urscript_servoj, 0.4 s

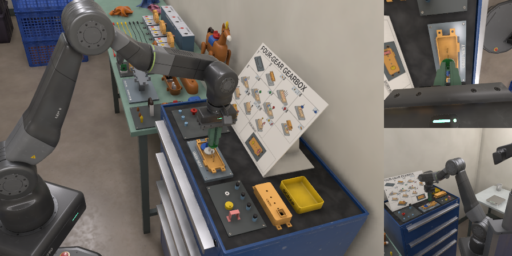R joints -42 41 67 0 71 97, 527 337 93, 0 0 -100, -82 -57 0, 7. Torso joints 499. Base. Camera 658 -455 771, -20 76 -62, 95 29 6
servoj([-0.7387, 0.7127, 1.1762, -0.0027, 1.2471, 1.6993])
rq_move(238)
set_torso([0.499])
set_base([0.000, 0.000, 0.0000])

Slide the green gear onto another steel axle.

servoj([-0.7365, 0.7184, 1.1843, -0.0041, 1.2341, 1.6978])
rq_move(255)
set_base([0.000, 0.000, -0.0001])
